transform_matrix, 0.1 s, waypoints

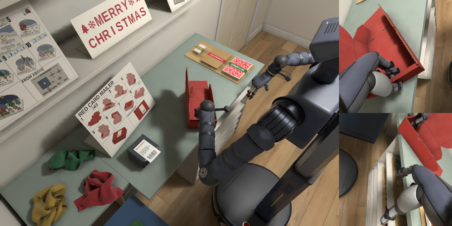R 319 -210 926, -3 -10 -99, 37 92 -11, 96, tips 15 -12 123, 24 106 124, 7 107 125, -10 40 66, -21 39 60. L 406 166 902, -15 14 -98, -73 66 20, 5, tips 15 -34 124, 24 -54 126, 7 -54 125, -10 -41 65, -21 -39 58. Base. Camera -45 852 2033, 44 -42 -79, -69 -73 0
right matrix: -0.930 0.366 -0.034 0.319 0.368 0.924 -0.101 -0.210 -0.005 -0.106 -0.994 0.926; gripper: 0.096; thumb: 0.015 -0.012 0.123; index: 0.024 0.106 0.124; middle: 0.007 0.107 0.125; ring: -0.010 0.040 0.066; little: -0.021 0.039 0.060
left matrix: -0.670 -0.727 -0.150 0.406 -0.742 0.656 0.137 0.166 -0.002 0.203 -0.979 0.902; gripper: 0.005; thumb: 0.015 -0.034 0.124; index: 0.024 -0.054 0.126; middle: 0.007 -0.054 0.125; ring: -0.010 -0.041 0.065; little: -0.021 -0.039 0.058
base: 0.000 0.000 0.000

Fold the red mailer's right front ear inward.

right matrix: -0.930 0.366 -0.034 0.319 0.368 0.924 -0.101 -0.210 -0.006 -0.106 -0.994 0.926; index: 0.024 0.106 0.125; middle: 0.006 0.107 0.125; little: -0.022 0.039 0.059
left matrix: -0.671 -0.727 -0.148 0.406 -0.742 0.657 0.135 0.166 -0.001 0.200 -0.980 0.904; gripper: 0.000; thumb: 0.018 -0.062 0.112; index: 0.021 -0.039 0.119; middle: 0.005 -0.041 0.119; ring: -0.010 -0.041 0.060; little: -0.020 -0.039 0.055
base: 0.000 0.000 0.001
